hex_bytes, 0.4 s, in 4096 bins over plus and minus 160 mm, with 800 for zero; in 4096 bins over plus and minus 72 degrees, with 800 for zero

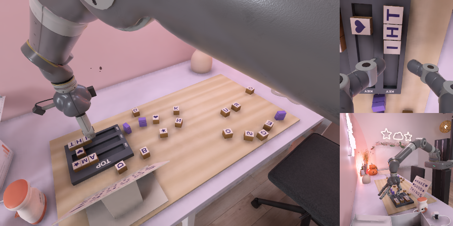R -305 438 428, -2 100 4, -53 -4 85, 32, tips 0 -29 176, 30 121 161, 0 27 179, -30 123 158. Base. Camera 510, -3 66 75, 100 5 0

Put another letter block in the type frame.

38B90878F8007EF848C798007F07FF8008037FD8008008008008157F8800800800
